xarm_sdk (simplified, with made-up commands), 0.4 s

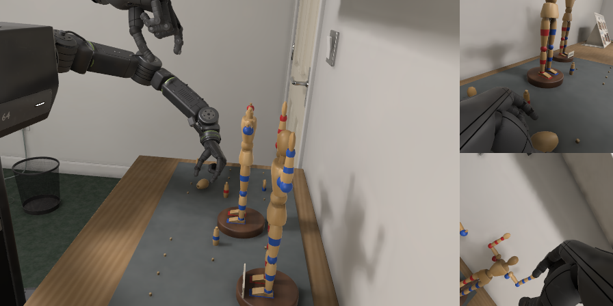R 539 -168 456, 38 -18 -91, 91 25 33, 18, tips 13 18 105, 13 61 105, 5 36 62, -9 34 55, -18 33 50. L 503 242 46, -27 -61 -74, -92 40 0, 32, tips 13 -9 104, 13 -70 105, 5 -37 63, -8 -34 55, -18 -33 50. Base. Camera 769 -742 538, -18 91 -38, 97 22 6
right.set_servo_cartesian([538.7, -168.0, 455.9, 160.1, 14.7, 100.0])
right.set_gripper_position(189)
right.move_thumb(12.6, 18.0, 104.7)
right.move_index(12.9, 60.8, 105.4)
right.move_middle(5.4, 36.3, 62.2)
right.move_ring(-8.5, 34.0, 55.3)
right.move_little(-17.9, 32.8, 49.9)
left.set_servo_cartesian([502.8, 241.9, 46.2, -179.8, -42.0, -113.8])
left.set_gripper_position(334)
left.move_thumb(12.6, -8.8, 104.2)
left.move_index(12.8, -69.6, 105.2)
left.move_middle(4.8, -36.5, 62.5)
left.move_ring(-7.9, -33.9, 55.0)
left.move_little(-18.0, -32.8, 49.8)
base.move(0.0, 0.0, 0.0)

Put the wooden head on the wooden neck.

right.set_servo_cartesian([538.8, -168.0, 455.8, 160.1, 14.7, 100.0])
right.set_gripper_position(192)
right.move_thumb(12.8, 18.0, 104.7)
right.move_index(12.8, 60.8, 105.4)
right.move_middle(5.4, 36.3, 62.0)
right.move_little(-17.3, 32.8, 49.3)
left.set_servo_cartesian([502.8, 243.1, 28.1, -180.7, -42.9, -113.2])
left.set_gripper_position(237)
left.move_thumb(12.7, -15.4, 104.2)
left.move_index(12.8, -62.9, 105.2)
left.move_ring(-7.9, -33.9, 55.1)
left.move_little(-17.9, -32.8, 49.9)
